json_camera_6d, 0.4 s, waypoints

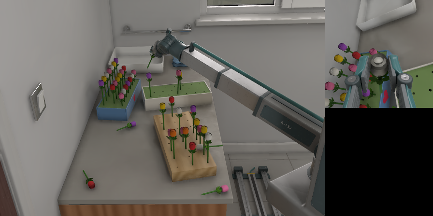R -38 -296 1892, -29 0 96, 89 36 27, 25. Base. Camera 983, -3 -87 -49
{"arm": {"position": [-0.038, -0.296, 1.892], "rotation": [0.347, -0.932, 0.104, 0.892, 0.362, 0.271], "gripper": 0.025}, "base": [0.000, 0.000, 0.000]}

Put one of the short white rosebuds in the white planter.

{"arm": {"position": [-0.033, -0.280, 1.958], "rotation": [0.054, -0.997, -0.061, 0.951, 0.033, 0.308], "gripper": 0.022}, "base": [0.000, 0.000, 0.000]}
